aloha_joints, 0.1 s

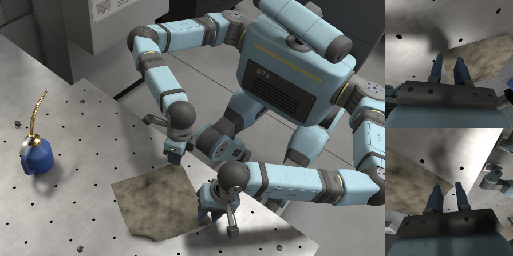R joints 103 16 -87 76 -80 99 130, 659 -47 917, 0 0 -100, -94 -35 0, 29. L joints 101 24 -87 70 96 -88 -90, 746 135 915, 16 -16 -97, 66 -71 22, 27. Torso joints 18. Camera 1237 358 1864, -55 -35 -76, -63 77 10
[1.757, 0.414, -1.510, 1.217, 1.679, -1.530, -1.575, 0.29, 1.790, 0.279, -1.520, 1.321, -1.394, 1.727, 2.275, 0.31, 0.018]

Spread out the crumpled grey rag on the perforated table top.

[1.770, 0.349, -1.525, 1.105, 1.706, -1.691, -1.891, 0.32, 1.790, 0.279, -1.520, 1.321, -1.394, 1.728, 2.275, 0.31, 0.018]
